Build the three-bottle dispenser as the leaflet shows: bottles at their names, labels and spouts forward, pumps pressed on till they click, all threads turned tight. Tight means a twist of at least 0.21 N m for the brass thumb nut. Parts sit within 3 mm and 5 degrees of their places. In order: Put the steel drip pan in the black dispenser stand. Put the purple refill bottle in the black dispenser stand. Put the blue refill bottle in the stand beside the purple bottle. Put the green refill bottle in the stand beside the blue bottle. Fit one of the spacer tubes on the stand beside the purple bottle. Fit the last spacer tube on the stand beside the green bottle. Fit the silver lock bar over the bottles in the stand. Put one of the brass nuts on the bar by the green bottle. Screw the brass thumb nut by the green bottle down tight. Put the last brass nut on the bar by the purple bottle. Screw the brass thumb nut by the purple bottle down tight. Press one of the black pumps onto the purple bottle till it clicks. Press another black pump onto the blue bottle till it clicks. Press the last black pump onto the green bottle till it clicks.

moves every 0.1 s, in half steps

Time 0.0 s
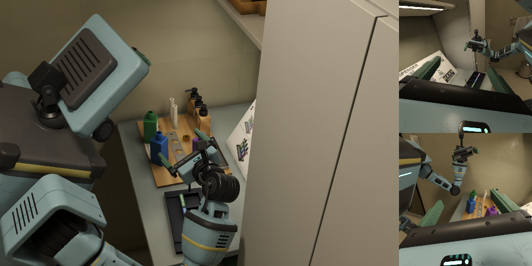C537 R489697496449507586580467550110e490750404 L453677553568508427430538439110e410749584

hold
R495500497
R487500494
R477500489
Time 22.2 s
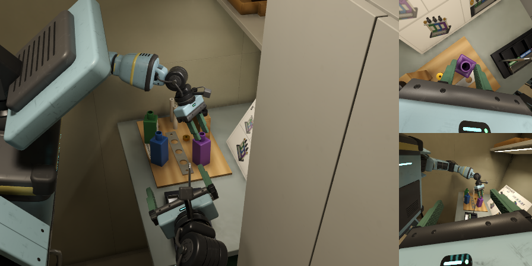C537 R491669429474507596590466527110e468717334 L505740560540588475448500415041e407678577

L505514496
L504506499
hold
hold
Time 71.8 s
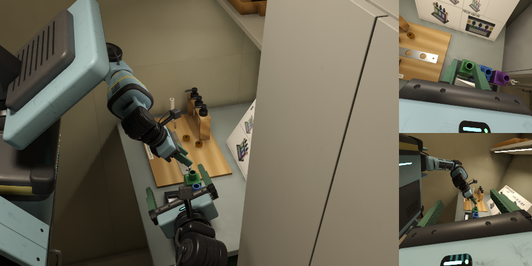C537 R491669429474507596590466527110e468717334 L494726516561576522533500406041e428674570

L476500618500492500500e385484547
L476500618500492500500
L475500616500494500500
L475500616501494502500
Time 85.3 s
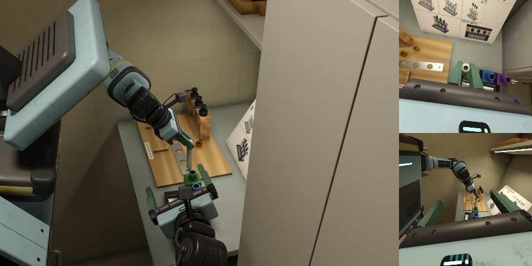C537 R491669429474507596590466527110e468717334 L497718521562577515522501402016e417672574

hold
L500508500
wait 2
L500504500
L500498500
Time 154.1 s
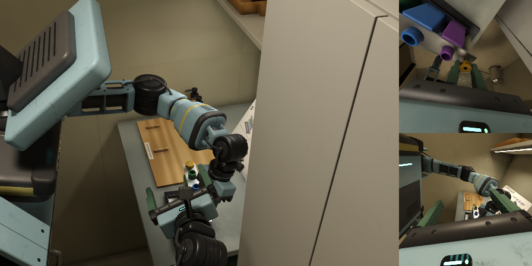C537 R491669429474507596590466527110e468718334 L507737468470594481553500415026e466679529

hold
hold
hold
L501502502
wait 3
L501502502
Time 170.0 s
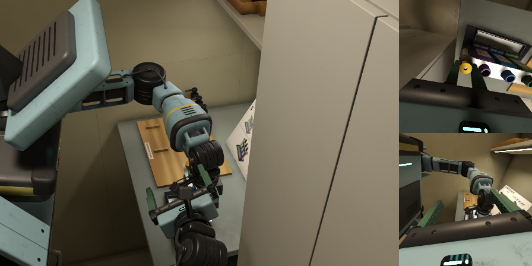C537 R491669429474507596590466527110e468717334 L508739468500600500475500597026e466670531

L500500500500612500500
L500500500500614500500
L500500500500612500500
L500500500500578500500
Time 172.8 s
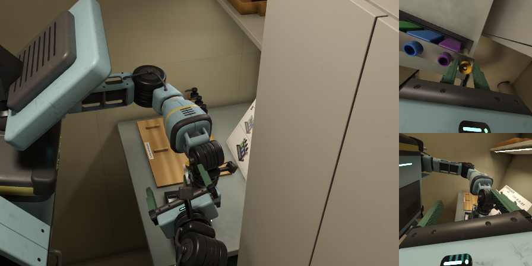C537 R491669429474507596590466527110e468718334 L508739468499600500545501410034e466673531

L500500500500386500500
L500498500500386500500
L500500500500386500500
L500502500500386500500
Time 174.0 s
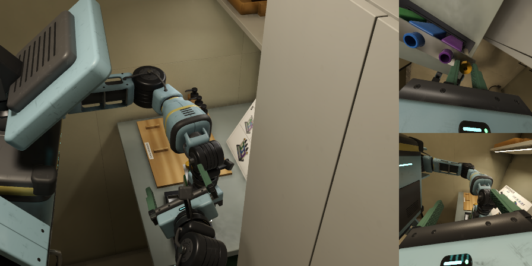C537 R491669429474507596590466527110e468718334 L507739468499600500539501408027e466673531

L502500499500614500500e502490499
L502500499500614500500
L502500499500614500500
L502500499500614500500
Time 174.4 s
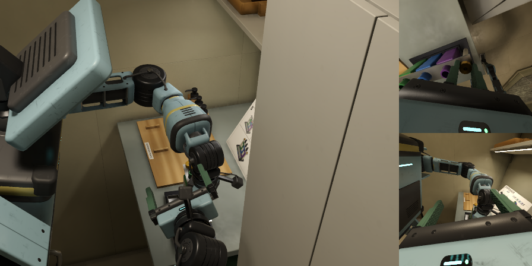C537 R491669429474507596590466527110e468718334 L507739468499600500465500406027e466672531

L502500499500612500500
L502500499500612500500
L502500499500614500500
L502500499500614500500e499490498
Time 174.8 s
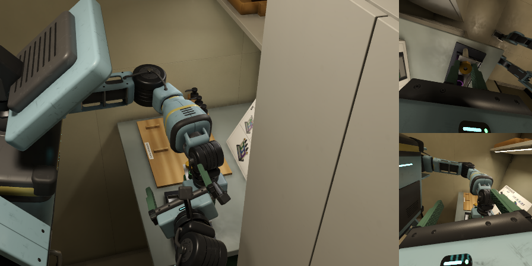C537 R491669429474507596590466527110e468718334 L507740468499600501403500476027e466672531

L502500499500614500500
L502500499500614500500
L500500500500614500500
L500500500500614500500
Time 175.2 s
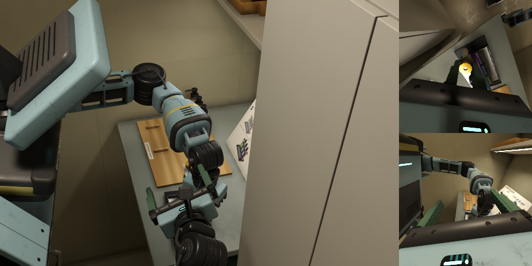C537 R491669429474507596590466527110e468717334 L507740468500600500419500558027e466671531

L500500500500614500500
L502500499500614500500
L502500499501612502500
L502500499500614500500
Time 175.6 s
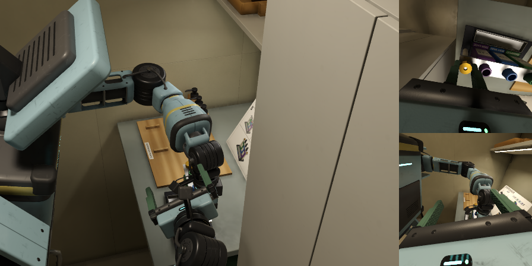C537 R491669429474507596590466527110e468717334 L507740468499600500491500600027e466671531

L500500500500614500500e502492499
L500500500500614500500
L500500500500606500500
L502500499500566500500
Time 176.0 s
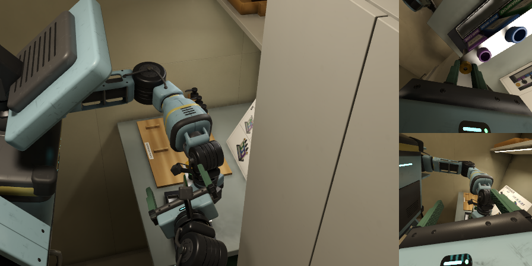C537 R491669429474507596590466527110e468718334 L507740468499600500565500576027e466670531

L502500499500522500500
hold
hold
L502500499500452500510
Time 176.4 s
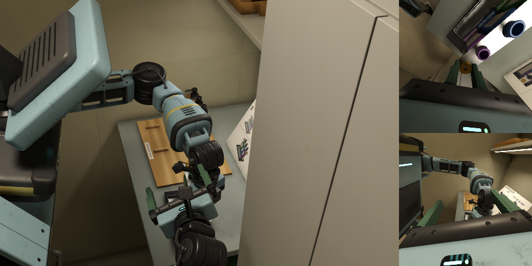C537 R491669429474507596590466527110e468718334 L507740468499600500564500577027e466670531

L502500499500404500507
L500500500500388500500
L498500501500386500500
L498500501500386500500e500496500
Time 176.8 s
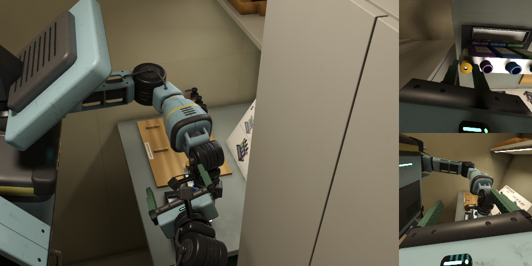C537 R491669429474507596590466527110e468718334 L508739468499600500496500600034e466671531

L500500500500386500500
L500500500500386500500
L500502500500386500500
L500500500500386500500
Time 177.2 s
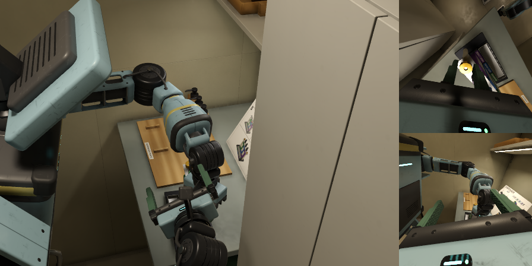C537 R491669429474507596590466527110e468718334 L508740468499600500415499553034e466671531

L500500500500388500500
L500500500500388500500
L500500500500386500500e500496500
L500500500500386500500
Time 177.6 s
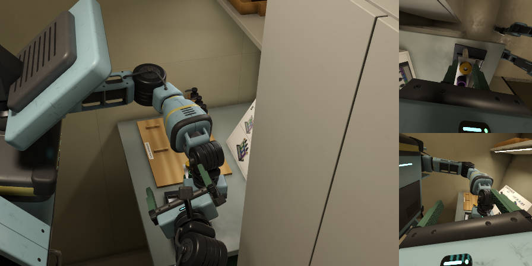C537 R491669429474507596590466527110e468718334 L507740468499600500402499480034e466671531

L500498500502386499500
L500500500500386500500
L500500500499388498500
L500500500500386500500
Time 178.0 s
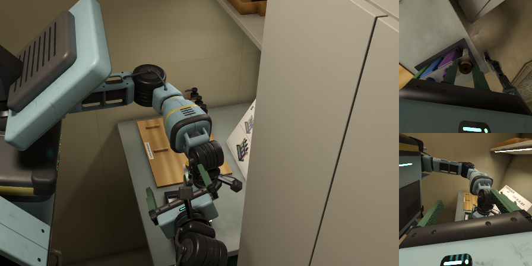C537 R491669429474507596590466527110e468718334 L507740468500600500461500408034e466672531

L500500500500386500500
L500500500500388500500
L500500500500388500500e500498500
L500500500500386500500
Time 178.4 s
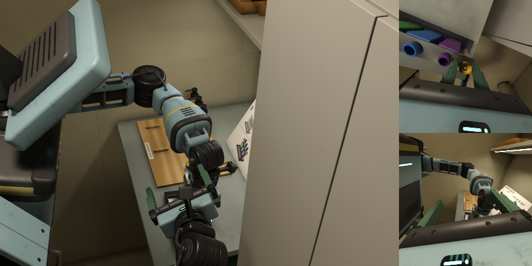C537 R491669429474507596590466527110e468718334 L508739468500600500545500410034e466673531

L499500498500386500500
L500502500500386500500
L500500500500386500500
L500500500500386500500
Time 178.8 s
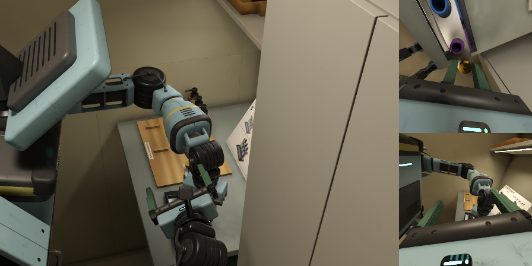C537 R491669429474507596590466527110e468718334 L508740468500600500597500476034e466674531

L500500500500404500466e502498499
L500500500500482500500
L502500499500568500500
L502500499500606500500
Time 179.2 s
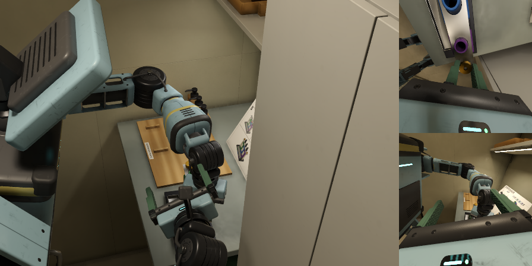C537 R491669429474507596590466527110e468718334 L507740468499600500595501470027e466674531

L502500499500614500500
L502500499500614500500
L502500499500614500500
L502500499500614500500
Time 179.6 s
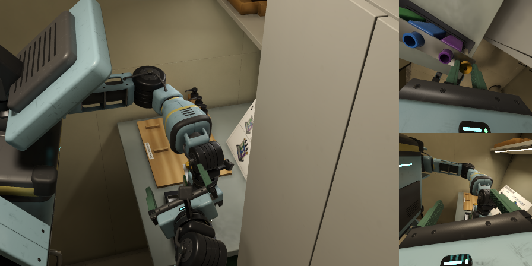C537 R491669429474507596590466527110e468718334 L507740468499600500539501408027e466673531

L502500499500614500500e501490497
L502500499500614500500
L502500499500614500500
L502500499500614500500
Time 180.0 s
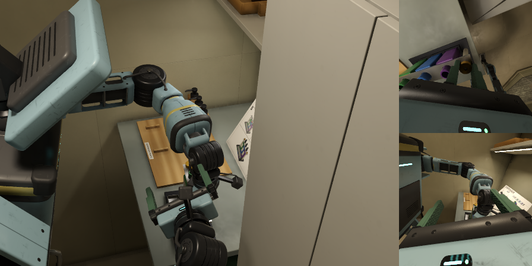C537 R491669429474507596590466527110e468718334 L507740468499600500456500410027e466672531

L502500499500614500500
L502500499500614500500
L502500499500614500500
L502500499500614500500e501492497
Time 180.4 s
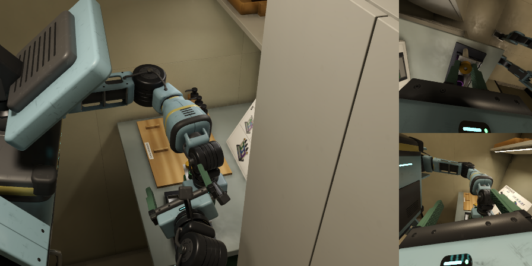C537 R491669429474507596590466527110e468718334 L507740468499600501403500476027e466672531

L501500497500614500500
L501500497500614500500
L501500497500614500500
L501500497500614500500
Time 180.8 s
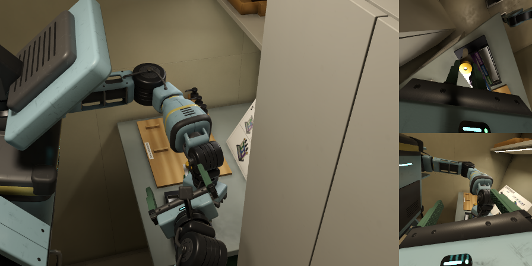C537 R491669429474507596590466527110e468718334 L507740468500600500419500558027e466671531

L502500499500614500500
L500500500501614502500
L500500500501614502500
L499500498500612500500e501492497
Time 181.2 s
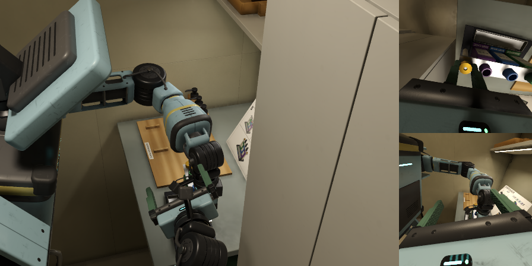C537 R491669429474507596590466527110e468718334 L507740468499600500481500598027e466671531

L500500500500612500500
L500500500500614500500
L500500500500606500500
L500500500500566500500
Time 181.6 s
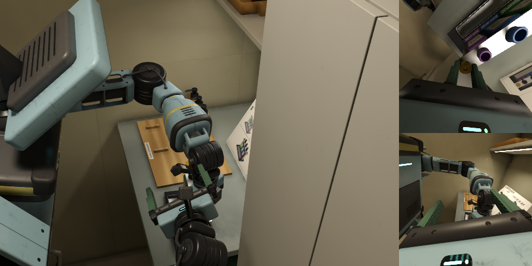C537 R491669429474507596590466527110e468717334 L507740468500600500565500576027e466670531

hold
L500500500500504500500
hold
hold
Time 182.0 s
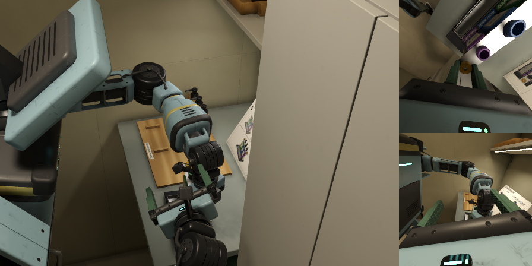C537 R491669429474507596590466527110e468717334 L507740468500600500568500573027e466670531

L500498500500452500510
L500498500500404500507
L500500500500388500500
L500502500500386500500e501496497
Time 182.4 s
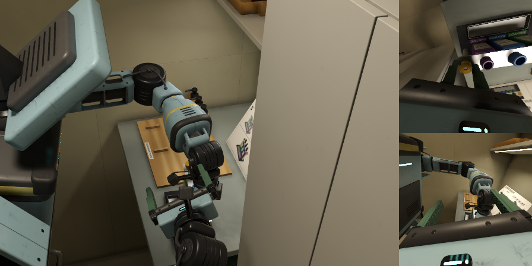C537 R491669429474507596590466527110e468717334 L507740468500600500518500598034e466671531

L500500500500386500500
L500498500500386500500
L500500500500386500500
L500500500500386500500
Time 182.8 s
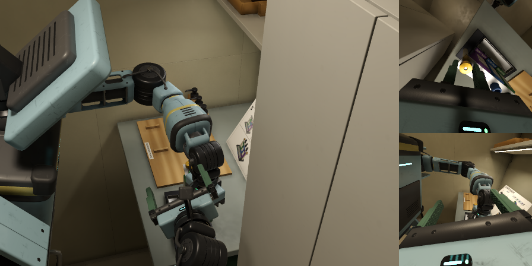C537 R491669429474507596590466527110e468717334 L507740468499600500429499570034e466671531

L500500500500386500500
L500500500500386500500
L500500500500386500500
L500500500500388500500e500496500
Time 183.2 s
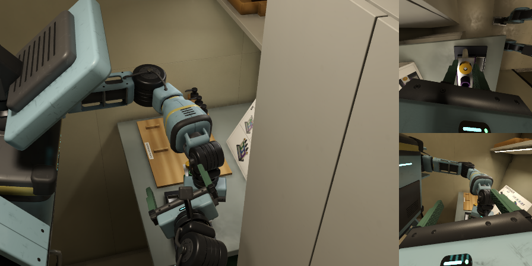C537 R491669429474507596590466527110e468717334 L507740468499600500400499491034e466672531

L500500500499388498500
L502500499501386497500
L500502500500386500500
L500500500500386500500
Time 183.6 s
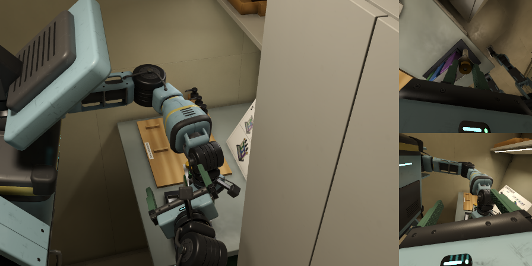C537 R491669429474507596590466527110e468717334 L508740468500600500442500418034e466672531

L500500500500386500500
L500500500500386500500
L500500500500386500500e500498500
L500500500500388500500
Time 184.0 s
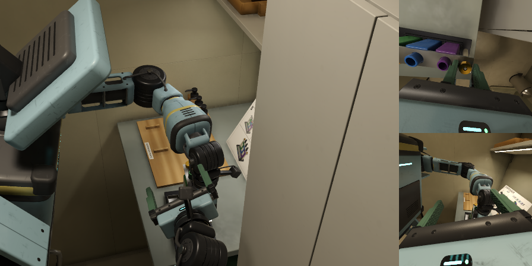C537 R491669429474507596590466527110e468717334 L508740468499600501525501403034e466673531

L500500500500388500500
L500500500500386500500
L500500500500386500500
L500500500500386500500
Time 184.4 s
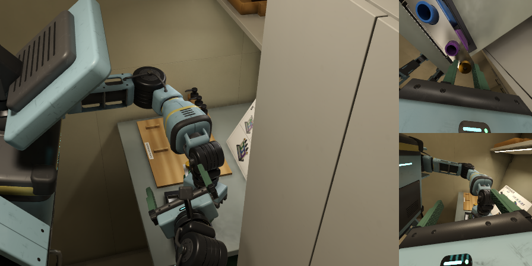C537 R491669429474507596590466527110e468717334 L508740468499600500590501456034e466674531

L500500500500386500500
L500500500500402500466e500498500
L500500500500482500500
L502500499500568500500
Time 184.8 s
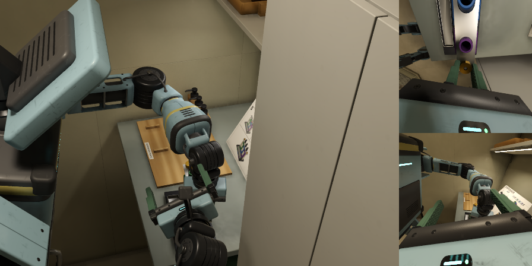C537 R491669429474507596590466527110e468717334 L507740468499600500600501491026e465674531

L502500499500608500500
L502500499500614500500
L502500499500614500500
L502500499500614500500
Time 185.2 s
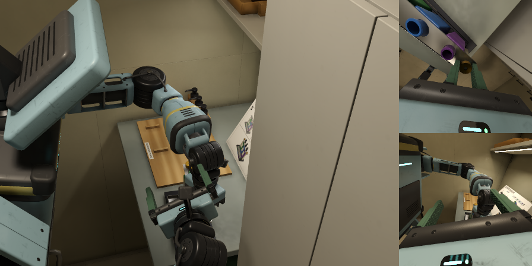C537 R491669429474507596590466527110e468717334 L507740468499600500558501419026e466674531

L502500499500614500500
L502500499500616500500e502490499
L502500499500616500500
L502500499500614500500
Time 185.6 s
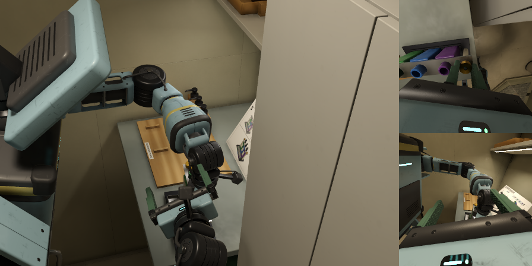C537 R491669429474507596590466527110e468718334 L507740468499600501476500403026e466672531

L502500499500614500500
L502500499500614500500
L501500497500614500500
L501500497500614500500
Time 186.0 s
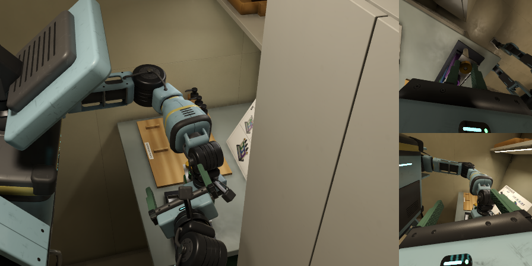C537 R491669429474507596590466527110e468717334 L507740468500600501411500455026e466672531

L501500497500616500500
L501500497500616500500e501490497
L501500497500614500500
L501500497500614500500
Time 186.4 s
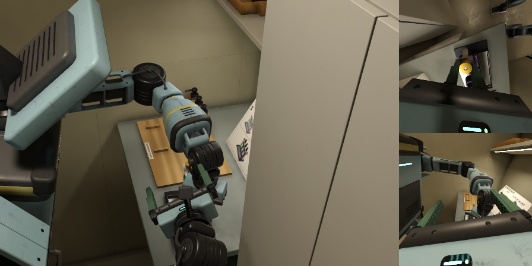C537 R491669429474507596590466527110e468717334 L507740468500600501404500529026e466671531

L501500497500614500500
L499500498501614502500
L499500498501614502500
L499500498501614502500
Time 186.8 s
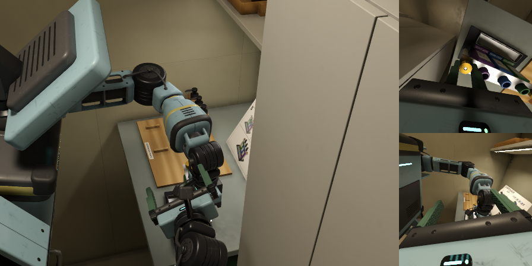C537 R491669429474507596590466527110e468717334 L508740468500600500470500595026e466671531

L499500498500614500500
L499500498500614500500
L500500500500614500500e503492497
L500500500500606500500
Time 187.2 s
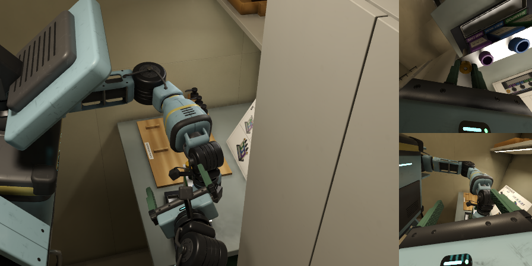C537 R491669429474507596590466527110e468717334 L508740468500600500553500585026e466670531

L500500500500566500500
hold
hold
hold
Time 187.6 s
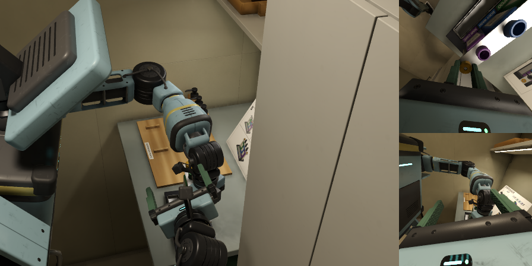C537 R491669429474507596590466527110e468718334 L508740468500600500568500573026e466670531

L500500500500454500510
L500500500500406500508
L500500500500390500500
L500500500500388500500
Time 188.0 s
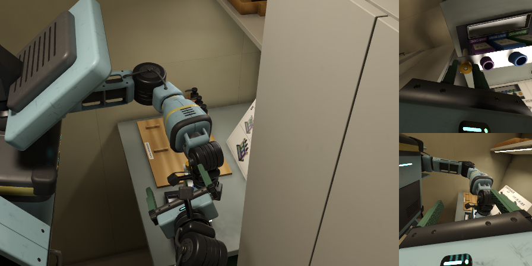C537 R491669429474507596590466527110e468718334 L507740468500600500508500600034e466671531

L500500500500388500500
L500500500500388500500e501496497
L500500500500388500500
L500500500500390500500
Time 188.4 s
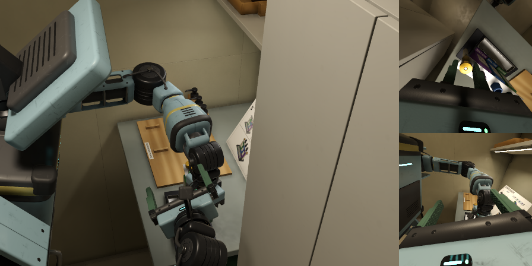C537 R491669429474507596590466527110e468717334 L507740468500600501431499572034e466670530

L500500500500390500500
L500500500500388500500
L500500500500388500500
L500500500500388500500
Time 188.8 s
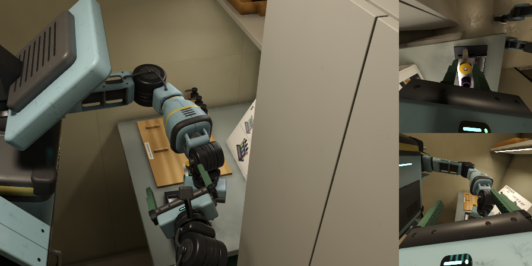C537 R491669429474507596590466527110e468718334 L507740468499600500400499496034e466672530

L500500500499388498500e500498500
L500500500499388498500
L500498500500388500500
L500500500500388500500
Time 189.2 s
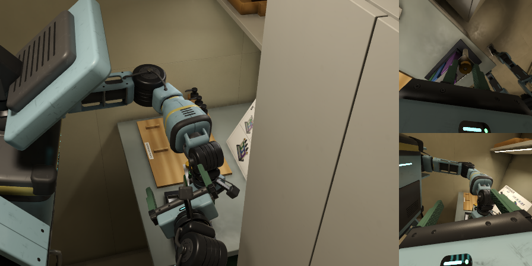C537 R491669429474507596590466527110e468717334 L507740468500600500438500422034e466672531

L500500500500390500500
L500500500500390500500
L500500500500388500500e502498499
L500500500500388500500
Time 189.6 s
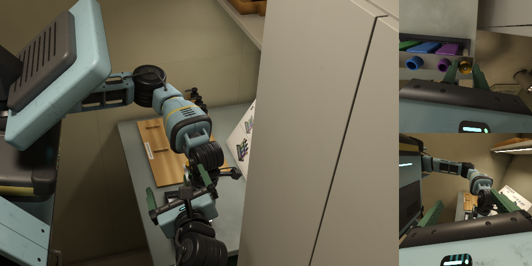C537 R491669429474507596590466527110e468718334 L508740468500600500517500402034e466672531

L500500500500388500500
L500500500500390500500
L500502500500390500500
L500500500500404500466
